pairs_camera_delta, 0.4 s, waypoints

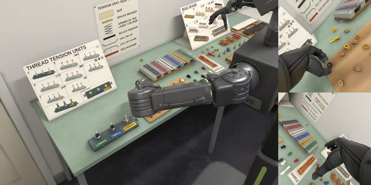R 446 -381 1394, 4 76 65, -72 -43 54, 81, tips 13 -10 103, 18 89 104, 3 90 105, -11 90 102, -24 88 86. L -8 50 1310, 4 75 65, 55 53 -64, 25, tips 12 -20 105, 20 -58 105, 5 -58 105, -8 -33 56, -18 -33 50. Base. Camera 933, -4 -76 -65

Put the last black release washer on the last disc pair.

R: position x=+0 y=+0 z=+0 rotation rx=+0.1 ry=+0.0 rz=+0.0 | L: position x=+1 y=+10 z=+9 grip=-1 thumb thumb_x=-1 thumb_y=-1 thumb_z=+0 index index_x=+0 index_y=+1 index_z=+0 middle middle_x=+0 middle_y=+1 middle_z=+0 ring ring_x=+0 ring_y=+0 ring_z=+0 little little_x=-1 little_y=-1 little_z=-1 | base forward=+0 left=+0 turn_left=+0.0
